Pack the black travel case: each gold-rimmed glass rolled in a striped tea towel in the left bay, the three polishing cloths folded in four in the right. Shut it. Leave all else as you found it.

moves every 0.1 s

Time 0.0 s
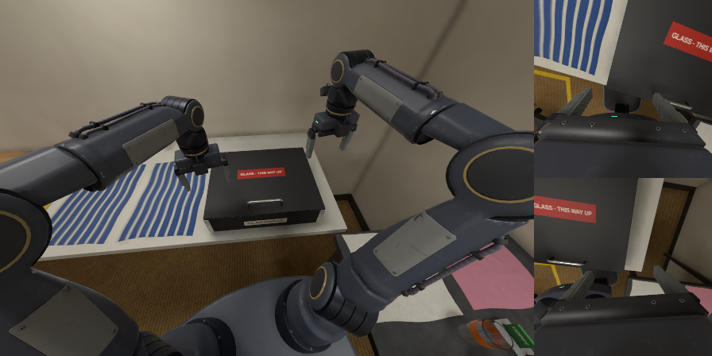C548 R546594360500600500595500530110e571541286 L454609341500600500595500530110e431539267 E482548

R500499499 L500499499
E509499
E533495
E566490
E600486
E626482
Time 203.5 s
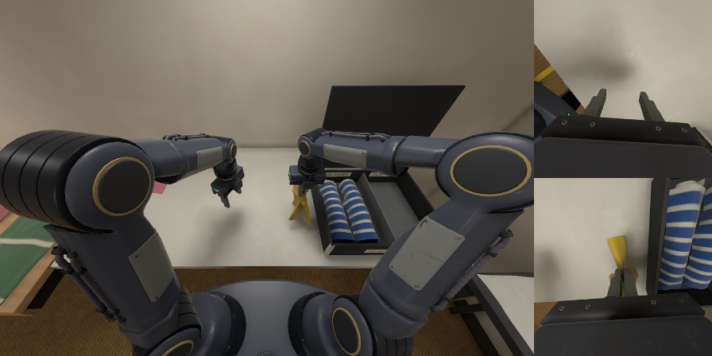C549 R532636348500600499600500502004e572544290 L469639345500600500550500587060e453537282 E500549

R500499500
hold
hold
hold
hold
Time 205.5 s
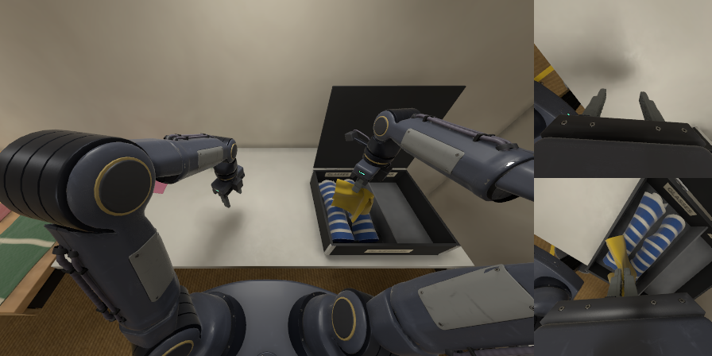C549 R573616338500600500574500567004e580539262 L469639345500600500550500587060e453537282 E500549

R540498493500481499500
R541498493500481500500
R541499492500482500500
R539499492500482499500
R540499493500482499500
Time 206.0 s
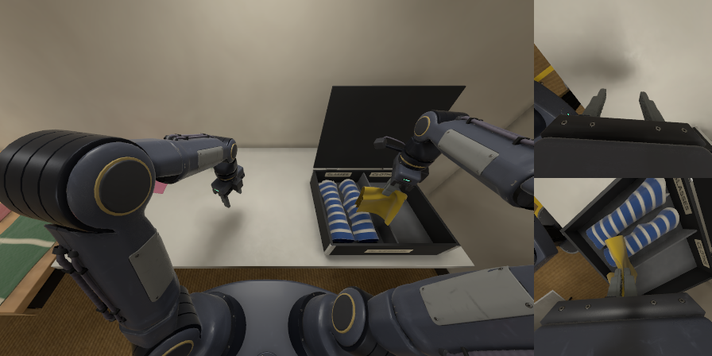C549 R595615334500600500547500588004e580539259 L469639346500600500550500587060e453537282 E500549

R539499493500482500500
R540499493500482500500
R540498492500482499500
R539499493500482499500
R538504493500484499500
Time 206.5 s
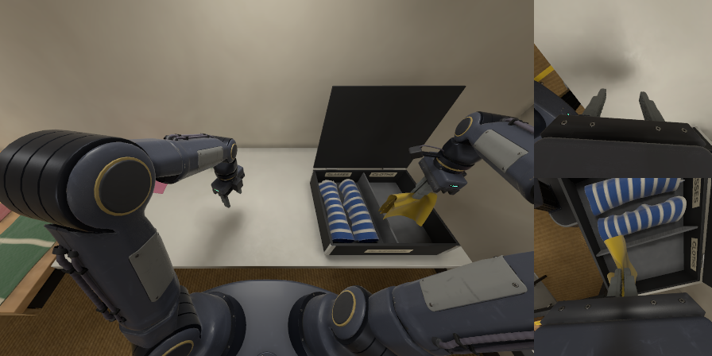C549 R616615331500600500516500599004e583540262 L469639346500600500550500587060e453537282 E500549

R536510492500487500500
R532516492501491500500
R530521492501493500500
R527524494500495499500
R524526495500496499500
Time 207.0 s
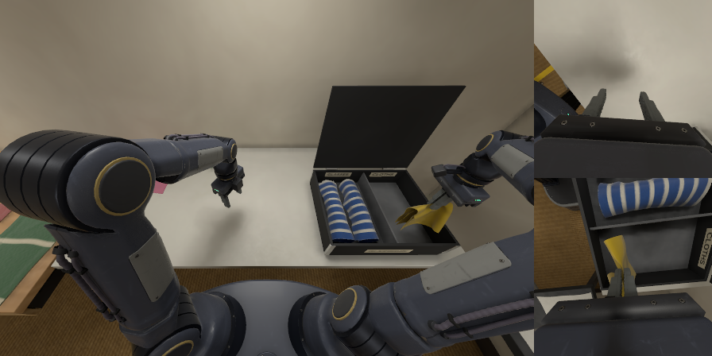C549 R633626328500600500502500600004e588543267 L469639346500600500550500587060e453537282 E500549

R516525497
R508522499
R503517500500499500500
R500511500
R499505500
